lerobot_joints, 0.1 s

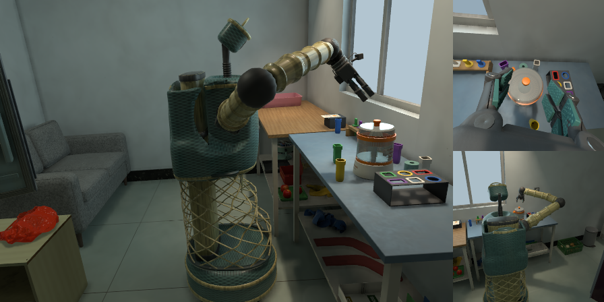R joints 154 69 56 129 87 78 70, 620 -332 352, 65 -5 -76, -18 -98 -8, 68. Torso joints 506. Base. Camera 167 -1615 547, -9 95 -31, 100 7 -6
{"j1.pos": 153.8, "j2.pos": 68.8, "j3.pos": 56.5, "j4.pos": 129.4, "j5.pos": 87.2, "j6.pos": 78.4, "j7.pos": 69.7, "grip.pos": 61, "t1.pos": 505.7, "forward.pos": 0.0, "left.pos": 0.0, "turn_left.pos": 0.0}

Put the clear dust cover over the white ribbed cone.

{"j1.pos": 153.7, "j2.pos": 68.8, "j3.pos": 56.9, "j4.pos": 129.5, "j5.pos": 87.4, "j6.pos": 78.8, "j7.pos": 69.7, "grip.pos": 61, "t1.pos": 506.4, "forward.pos": -0.1, "left.pos": 0.0, "turn_left.pos": 0.0}
